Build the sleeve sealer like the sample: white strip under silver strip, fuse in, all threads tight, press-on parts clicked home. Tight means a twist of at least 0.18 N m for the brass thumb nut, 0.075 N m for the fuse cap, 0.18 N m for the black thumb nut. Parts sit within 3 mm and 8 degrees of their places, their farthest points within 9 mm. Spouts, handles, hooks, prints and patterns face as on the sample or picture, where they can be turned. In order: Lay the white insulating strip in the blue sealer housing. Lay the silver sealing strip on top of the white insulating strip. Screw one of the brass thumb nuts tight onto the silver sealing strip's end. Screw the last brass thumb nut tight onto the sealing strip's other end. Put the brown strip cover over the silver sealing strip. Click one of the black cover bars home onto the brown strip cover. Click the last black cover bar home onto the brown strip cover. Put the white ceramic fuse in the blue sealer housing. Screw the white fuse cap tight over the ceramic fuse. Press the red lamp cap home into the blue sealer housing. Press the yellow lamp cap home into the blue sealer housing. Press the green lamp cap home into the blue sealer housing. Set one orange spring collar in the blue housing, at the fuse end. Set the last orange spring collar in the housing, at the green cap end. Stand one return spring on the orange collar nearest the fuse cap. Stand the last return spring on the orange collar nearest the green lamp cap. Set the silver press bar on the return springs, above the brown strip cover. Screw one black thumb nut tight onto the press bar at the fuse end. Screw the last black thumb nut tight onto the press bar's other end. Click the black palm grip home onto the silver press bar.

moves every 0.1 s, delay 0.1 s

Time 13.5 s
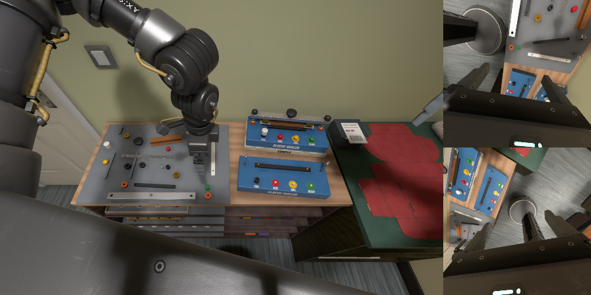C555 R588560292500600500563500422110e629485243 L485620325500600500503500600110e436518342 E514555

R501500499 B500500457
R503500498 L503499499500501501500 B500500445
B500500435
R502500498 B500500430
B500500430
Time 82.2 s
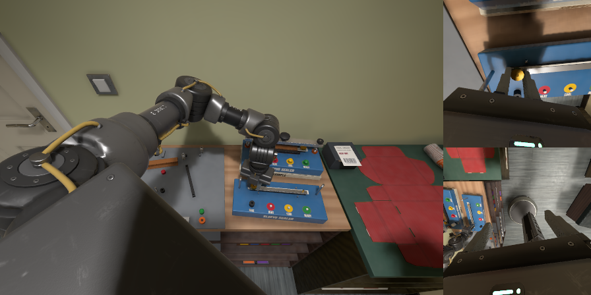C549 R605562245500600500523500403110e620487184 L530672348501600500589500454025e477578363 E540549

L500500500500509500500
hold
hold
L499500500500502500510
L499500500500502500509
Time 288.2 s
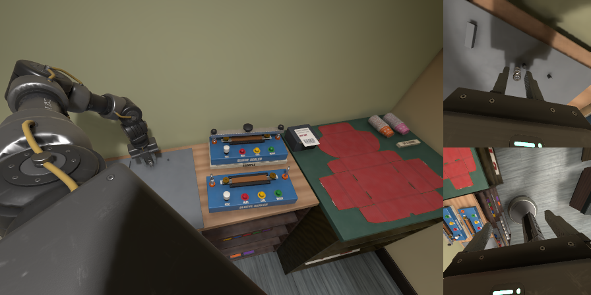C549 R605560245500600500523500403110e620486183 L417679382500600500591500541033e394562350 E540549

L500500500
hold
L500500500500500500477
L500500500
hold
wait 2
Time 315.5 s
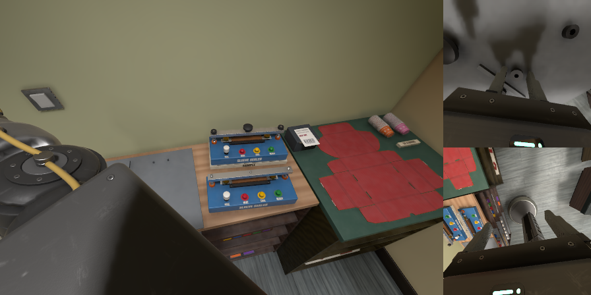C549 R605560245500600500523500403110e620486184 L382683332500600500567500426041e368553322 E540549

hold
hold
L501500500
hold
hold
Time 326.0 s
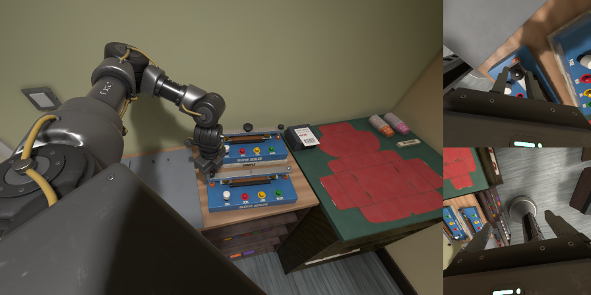C549 R605559245500600500523500403110e619486183 L489656352500600500548500588035e437560369 E540549

L500500500499440500500
L500500500499440500500
L499500500500439500500e499500500
L500500500500440500500
L500500500500452500500
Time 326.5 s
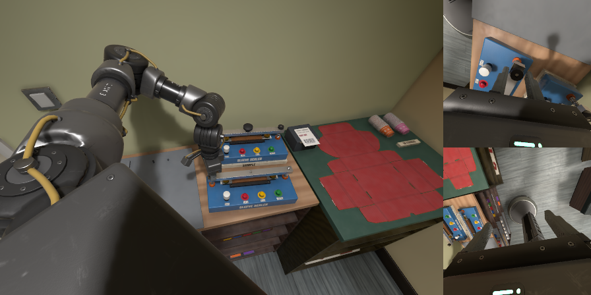C549 R605560245500600500523500403110e619486183 L489656352500600500441500581035e437561369 E540549

L500500500500475500500
hold
hold
hold
L500500500500500500488
hold
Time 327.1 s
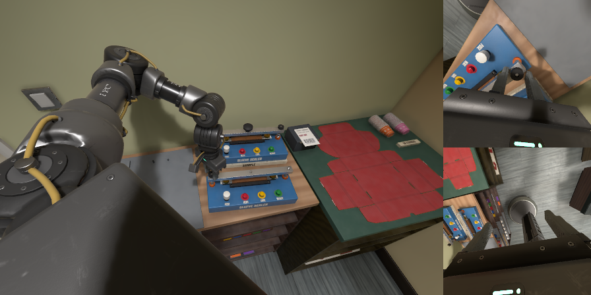C549 R605560245500600500523500403110e619486183 L489656352500600500431500572035e437561369 E540549

hold
hold
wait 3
L499500500500523500500
L499500500500547500500
L499500500500559500500e502497500
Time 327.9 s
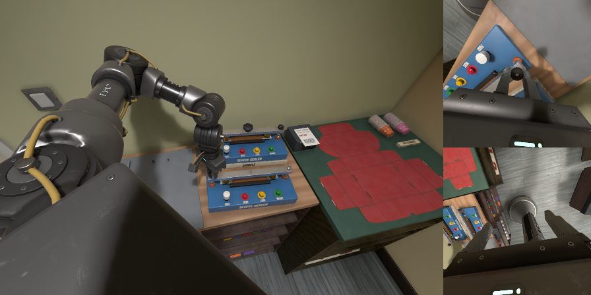C549 R605560245500600500523500403110e619486183 L489656352500600500447500585026e436561369 E540549

L499500500500559500500
L499500500500560500500
L499500500500561500500e502495501
L499500500500560500500
L499500500500560500500
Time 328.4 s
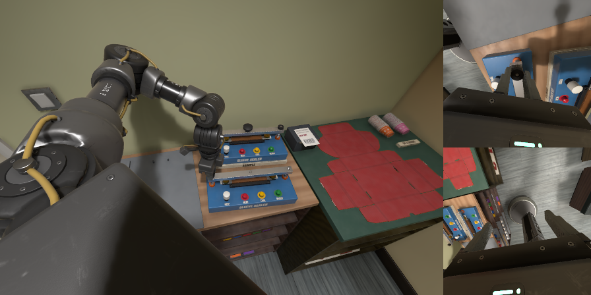C549 R605560245500600500523500403110e619486183 L489656352500600500546500589026e437559369 E540549

L499500501500560500500
L499500501500560500500e503497500
L499500501501560500500
L500500501501560500500
L500500501500560500500e502495501
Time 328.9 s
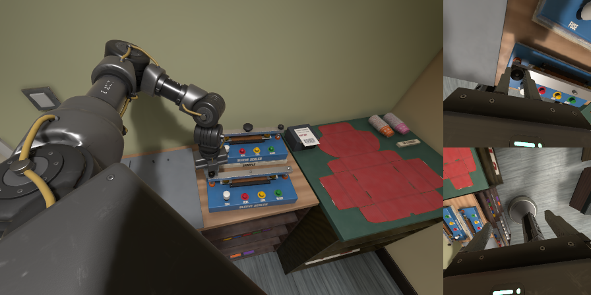C548 R605560245500600500523500403110e619486184 L489656352500600500600500505026e438559369 E540549

L500500501500560500500
L500500501500560500500
L500500501500560500500
L500500501500560499500e502495500
L500500501500560499500
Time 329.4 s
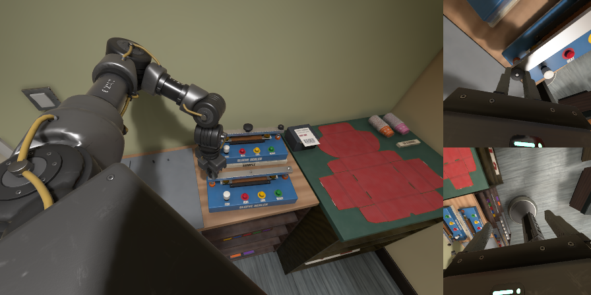C549 R605560245500600500523500403110e619486184 L489657352500600500554500416026e439557370 E540549

L500500500500560500500
L500500500500560500500
L500499500500561500500e501495501
L500499500500560499500
L500499500500560499500
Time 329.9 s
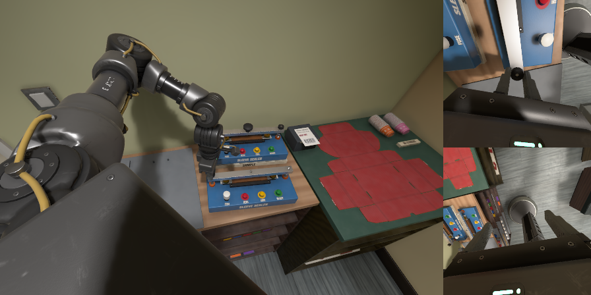C549 R605560245500600500523500403110e619486183 L489657352500600500446500416026e440555369 E540549

L500499500500560500500e502495501
L500499500500560500500
L500499500500556500500
L500499500500536500500
L500499500500515500500
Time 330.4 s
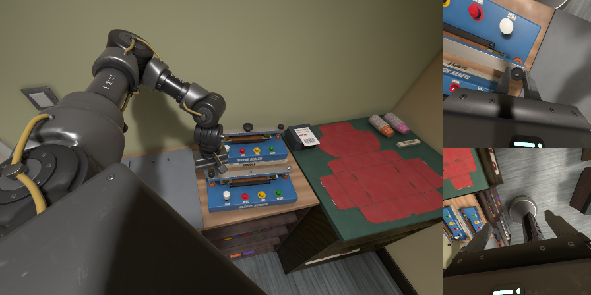C549 R605559245500600500523500403110e619486183 L489656352500600500401500490026e441553370 E540549

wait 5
L499498500
hold
hold
L500500500
hold
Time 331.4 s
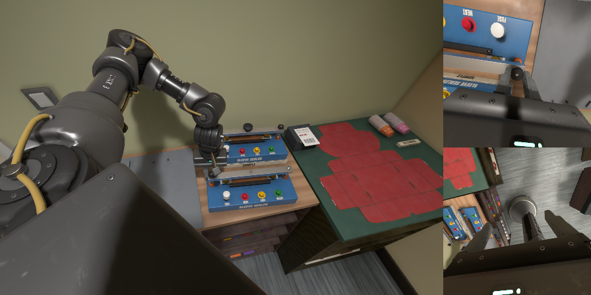C549 R605559245500600500523500403110e619486183 L489656352500600500400500496026e441553370 E540549

hold
hold
L500500500500500500510
hold
hold
hold
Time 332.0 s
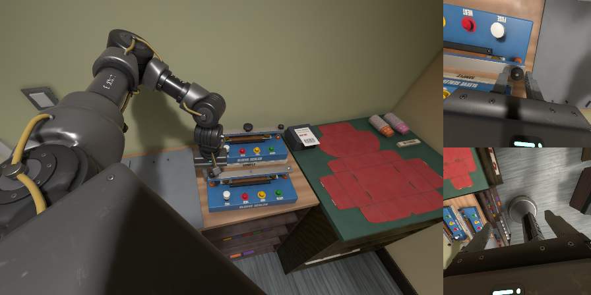C549 R605559245500600500523500403110e619486183 L489656352500600500400500496036e441553370 E540549

L500499500500491500500
L499499500500470500500
L499499499500451500500
L499499499500442500500
L500499500500440500500e499500500
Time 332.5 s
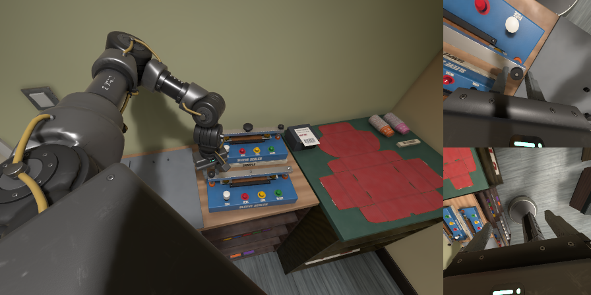C549 R605559245500600500523500403110e619486183 L489656352500600500418500442036e440555369 E540549

L500500500500440500500
L500500500500440500500
L500500500500440500500
L500500500500440500500
L500500500500439500500e499501500
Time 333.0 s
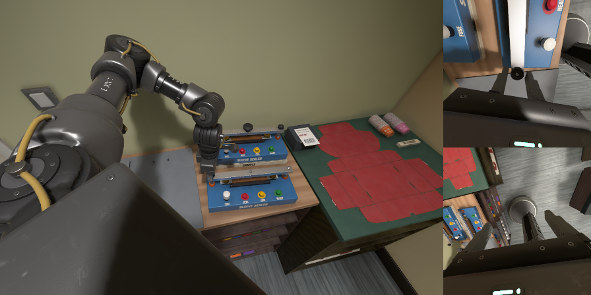C549 R605559245500600500523500403110e619486183 L489656352500600500508500400036e438557369 E540549

L500500500500440500500
L500500500500441501500
L500500500500440501500
L500500500500440500500e499501500
L500499500500440500500
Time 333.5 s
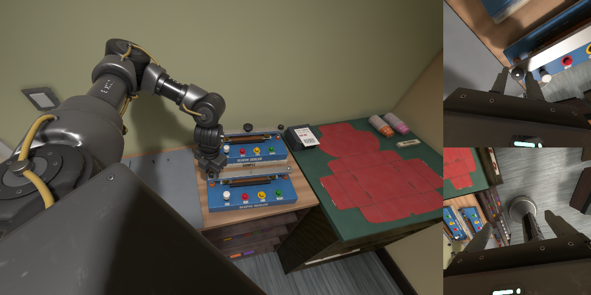C549 R605560245500600500523500403110e619486183 L489656352500600500590500457036e438558369 E540549

L499499499500440500500
L500499499500440500500
L500500500500440500500
L500500500500440500500e499501500
L500500500500440500500
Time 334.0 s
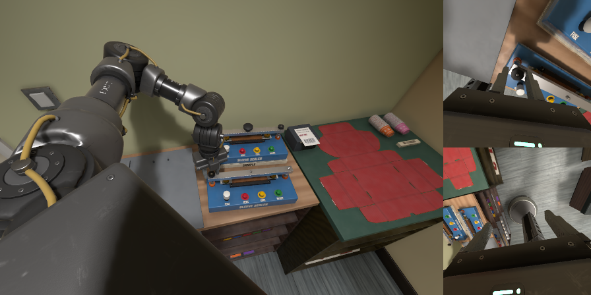C549 R605559245500600500523500403110e619486183 L488656352500600500583500556036e437559369 E540549

L501500500500439500500
L500500500500440500500
L500500500500441500500e500501500
L499500500500440500500
L500500500500441500500
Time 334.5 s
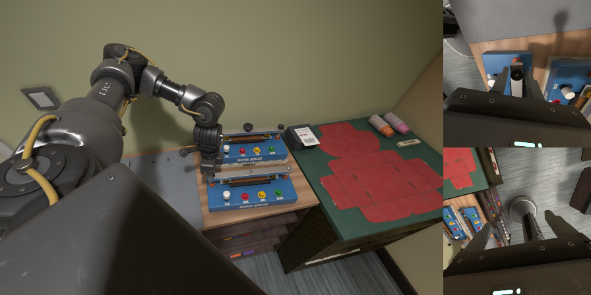C549 R605559245500600500523500403110e619486183 L489656352500600500493500600036e437560369 E540549

L500500500499440500500
L500500500499449500500
L500501500500470500500e501500500
L499501499500489500500
hold
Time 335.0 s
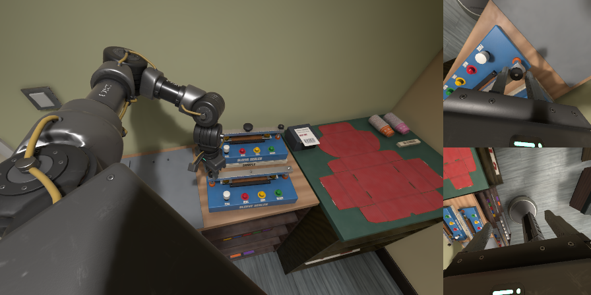C549 R605559245500600500523500403110e619486183 L489656352500600500431500572036e436561369 E540549

hold
L500500500500501500487
hold
hold
hold
hold
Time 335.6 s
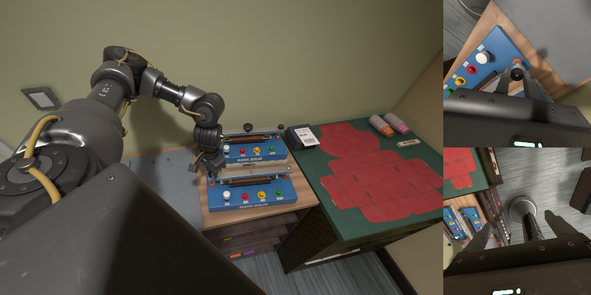C549 R605559245500600500523500403110e619486183 L489656352500600500431501573026e436562369 E540549

hold
L499500501500523500500
L499500501501546500500
L500500501501559500500e502496501
L500500500501560500500
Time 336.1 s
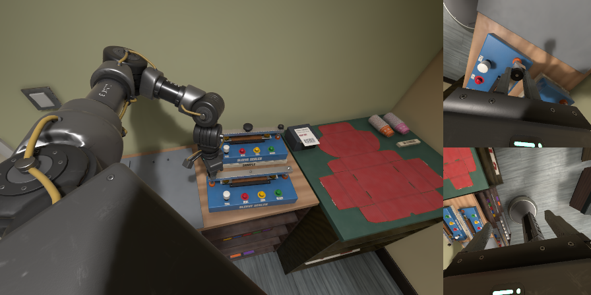C549 R605559245500600500523500403110e619486183 L488656352500600500475501597026e436561369 E540549

L500500500501560500500
L500500500501561500500
L500500500501561500500e503495501
L500500500501560500500
L500500500501560500500
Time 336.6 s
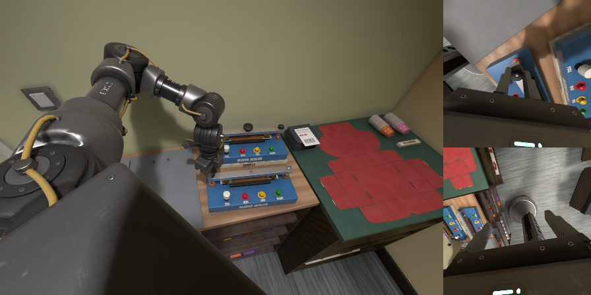C549 R605559245500600500523500403110e619486183 L489656352500600500571500570026e438559369 E540549

L499500499500560500500
L499500499500559500500e501495501
L499500499500560500500
L499500499500560500500
L499500499500560500500
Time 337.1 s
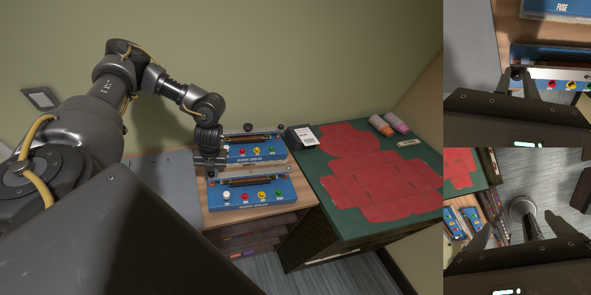C549 R605559245500600500523500403110e619486183 L489656352500600500593500464026e438558369 E540549

L499500499500560500500
L498500499500560500500e499495501
L498500499500561500500
L498500499500560500500
L498500500500560500500e501496500
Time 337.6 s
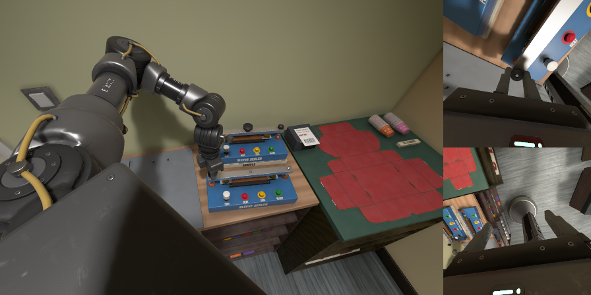C549 R605559245500600500523500403110e619486183 L489656352500600500516500401026e439557369 E540549

L498499500500560500500
L498499500500560500500
L498499500500560500500
L498499500500561500500e501496500
L498499501500560500500
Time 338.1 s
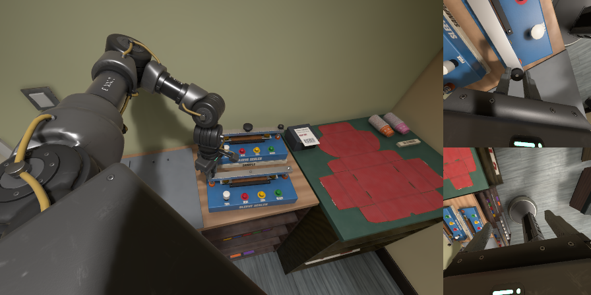C549 R605559245500600500523500403110e619486183 L489656352500600500429500429026e439555369 E540549

L498499501500560500500
L498499501501556500500e502495500
L498499501501537500500
hold
hold
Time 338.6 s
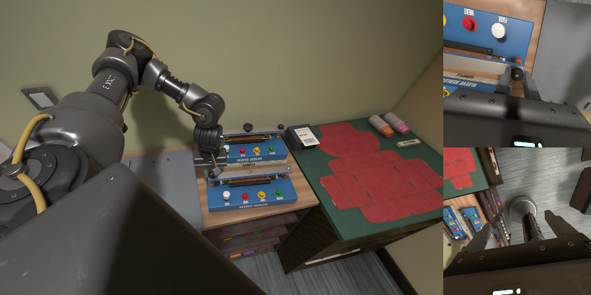C549 R605559245500600500523500403110e619486183 L489656352500600500400500496026e440554370 E540549

L499499501500500500500
hold
hold
L499500500
hold
hold
L499500500500500500500
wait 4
L500500500500500500510
hold
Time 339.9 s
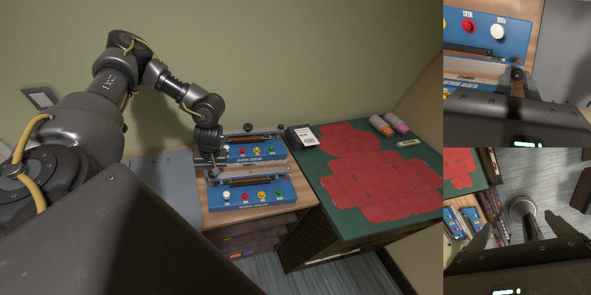C549 R605559245500600500523500403110e619486183 L489656352500600500400500497026e441554370 E540549

hold
hold
L500500500500494500500
L500499500500474500500
L499499501500453500500
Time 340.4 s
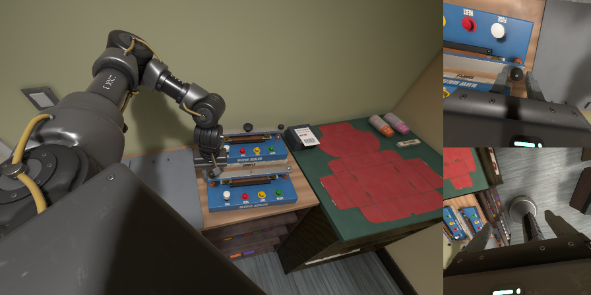C549 R605559245500600500523500403110e619486183 L489656352500600500403500474036e440554370 E540549

L499499501500442500500
L499500500500440500500e499500500
L500500500500439500500
L500500500500440500500
L500500500500440501500
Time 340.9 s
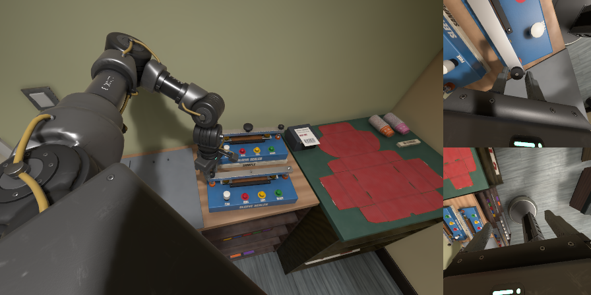C549 R605559245500600500523500403110e619486183 L489656352500600500463500407036e439555369 E540549

L500500500500440501500
L500499500500440500500e498501500
L500500500500440500500
L500500499500440500500
L500500499500441500500
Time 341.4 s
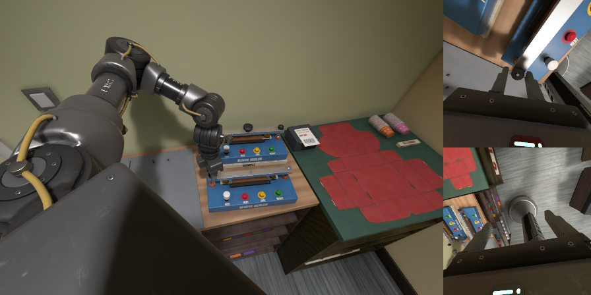C549 R605560245500600500523500403110e620486183 L489657352500600500562500422036e439558369 E540549

L500500500500440500500e497502500
L500500500500440500500
L500500500500440500500
L500500500500440500500
L500500500500440500500e500500500
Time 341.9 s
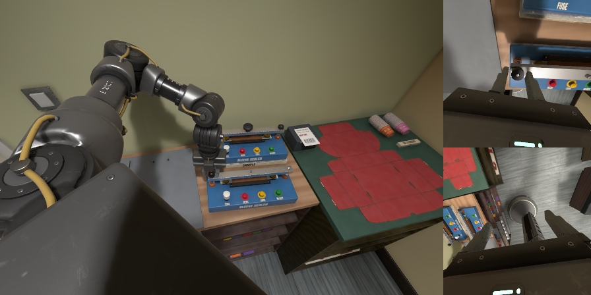C549 R605559245500600500523500403110e619486183 L489656352501600500599500514036e437559369 E540549

L500500500500440501500
L500499500500440501500
L500500500500440500500
L500500500500440500500
L500500500500440500500e499502500
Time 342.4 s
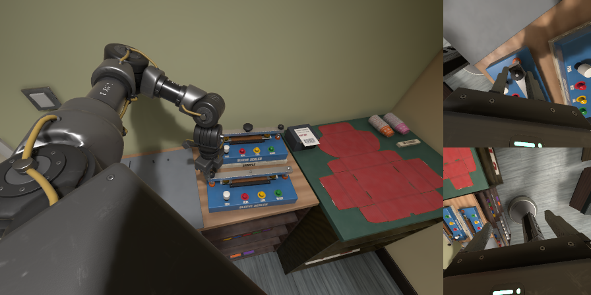C549 R605560245500600500523500403110e619486183 L488656352500600500538500593036e437561369 E540549

L500500500500440500500
L500500500500440500500
L500500500500440500500e499500500
L500500500500445500500
L500501500500466500500
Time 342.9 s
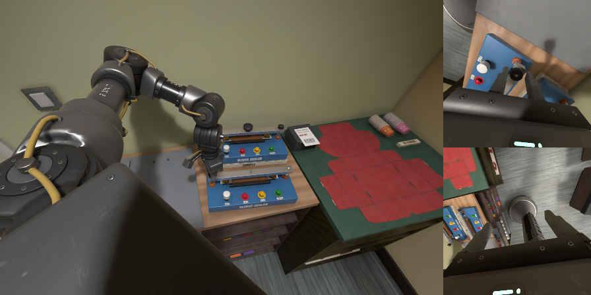C549 R605559245500600500523500403110e619486183 L489656352500600500441500580036e437561369 E540549

L500502500500486500500
hold
hold
L500500500500500500487
hold
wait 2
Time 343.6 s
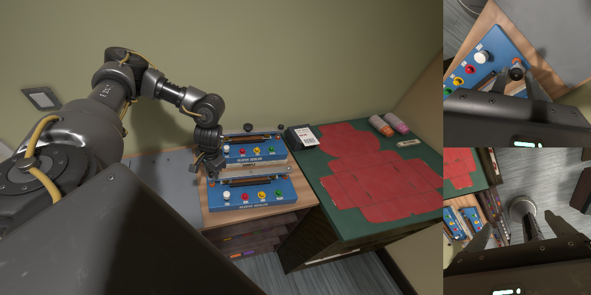C549 R605559245500600500523500403110e619486183 L489657352500600500431500572029e437562369 E540549

hold
hold
L499500501500523500500
L499500501500547500500
L499500501500559500500
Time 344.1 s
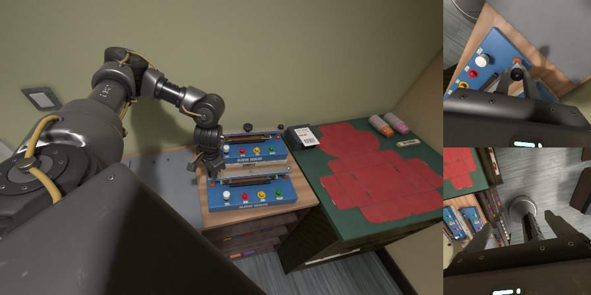C549 R605559245500600500523500403110e619486183 L489657352500600500455500589026e436562369 E540549

L499500501500560500500e501495501
L499500501500560500500
L499499501500561500500
L499499501500561500500
L499499501500562500500e501494501
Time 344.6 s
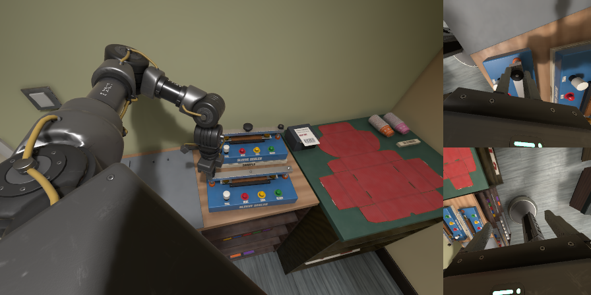C549 R605559245500600500523500403110e619486183 L489657352500600500563500578026e437561369 E540549

L499499501500561500500
L499499501500560500500
L499499501501561500500
L499499501501561500500e501495501
L499499501500562500500
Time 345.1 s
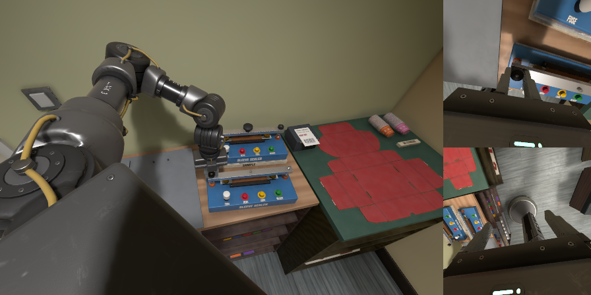C549 R605559245500600500523500403110e619486183 L489657352500600500600500495026e438559369 E540549

L499499501500561500500
L499499501500560499500e500495500
L499499501500561499500
L499499501500561499500
L499499501500561500500
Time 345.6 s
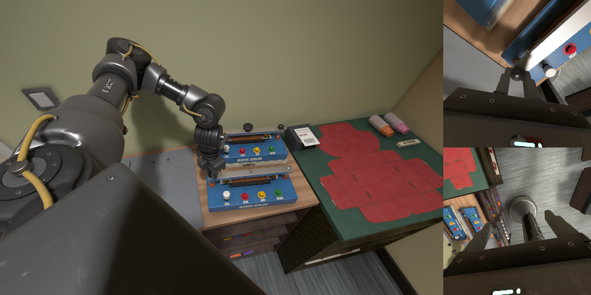C549 R605559245500600500523500403110e619486183 L489657352500600500546500411026e439557369 E540549

L499499501500561500500e501494501
L499499501500561500500
L499499501500560500500
L499499501500561500500
L499499501500561500500e501494501
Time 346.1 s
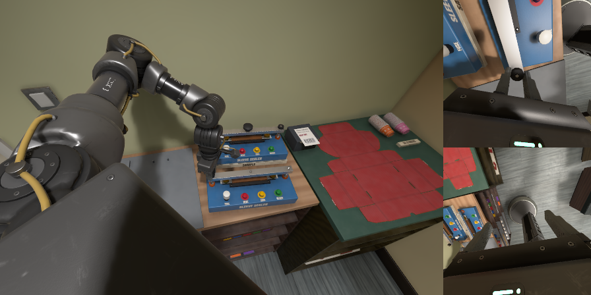C549 R605559245500600500523500403110e619486183 L489657352500600500446500416026e440556370 E540549

L499499501500560500500
L499499501500561500500
L500500500500486500505
L500500499500461500507
hold
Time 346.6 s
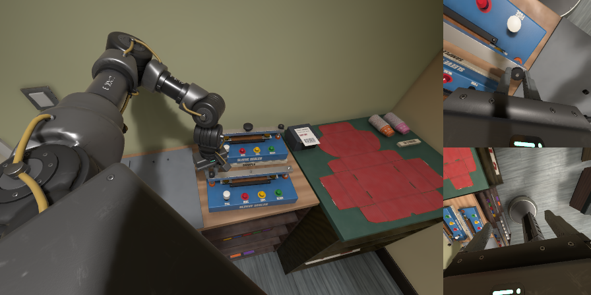C549 R605559245500600500523500403110e619486183 L489657352500600500420500440025e440555369 E540549

hold
hold
L500500499500506500504
L500500499500511500500
L500500499500513500500e503497500
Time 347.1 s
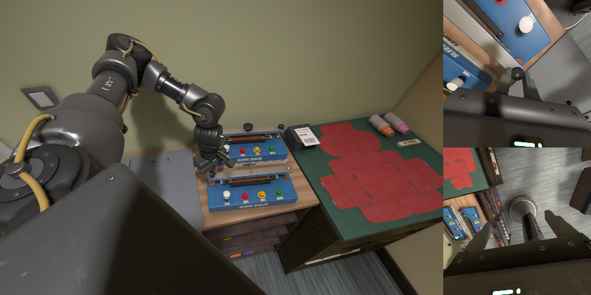C549 R605559245500600500523500403110e619486183 L489657352500600500419500441024e440555369 E540549

L500500499500512500500
L500500499500508500500
hold
hold
L500500499500509500500
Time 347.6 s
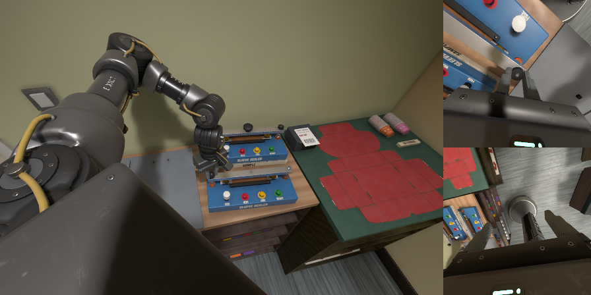C549 R605560245500600500523500403110e619486183 L489657352500600500414500449024e440555369 E540549

L500500499500515500500
L500500499500512500500
hold
L500500499500502500500
hold
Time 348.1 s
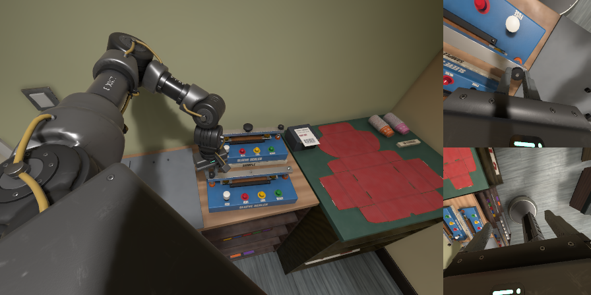C549 R605560245500600500523500403110e619486183 L489657352500600500408500461024e441555369 E540549

hold
L500500499500508500500
L500500499500513500500
L500500499500511500500
hold
hold
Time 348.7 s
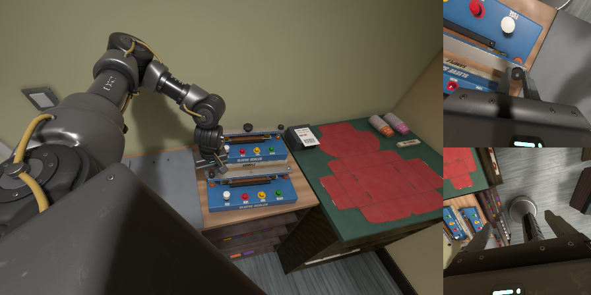C549 R605560245500600500523500403110e619486183 L489657352500600500404500472024e441555369 E540549

hold
L499500499499501500510
L499500499499501500509
hold
hold
hold
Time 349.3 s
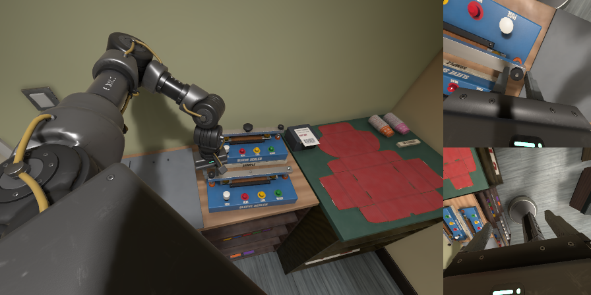C549 R605560245500600500523500403110e619486183 L488657352500600500404500473033e440555370 E540549

hold
L500493500500499500500
L497481500501496500500
L493477499501491500500
L487485497500486500500
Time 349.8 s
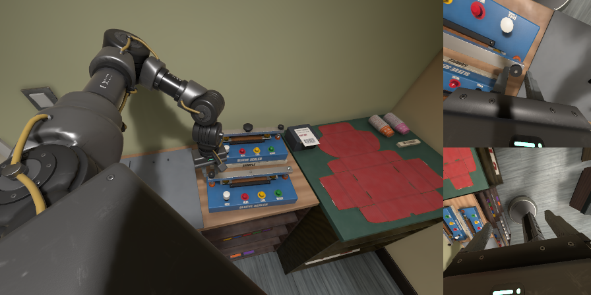C549 R605560245500600500523500403110e619486183 L487652352500600500405500467033e438552369 E540549

L482493496500482500509
L480498496500480500500e482497496
L480499497500479500500
L481500497500479500500
L481500496500479500500
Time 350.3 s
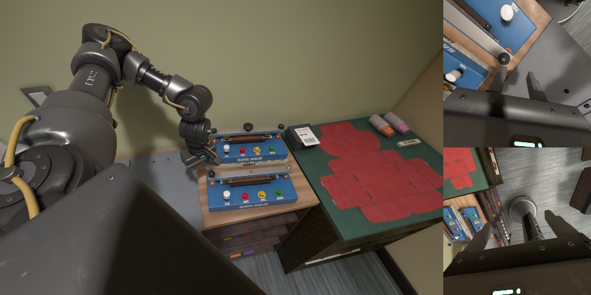C549 R605559245500600500523500403110e619486183 L478649350500600500422500438042e428550367 E540549

L481501495500480500500
L481501496500480500500
L481502496500480500500
L481502496499480500500
L481503496499480500500
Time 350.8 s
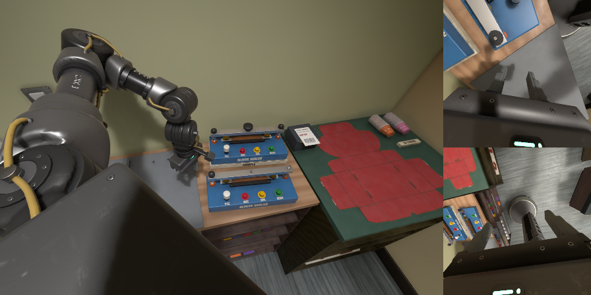C549 R605559245500600500523500403110e619486183 L467650348500600500452500412042e417552364 E540549

L481503496500479500500
L481504496500480500500
L481504496500480500500
L481503497500480500500
L481503497500479501500
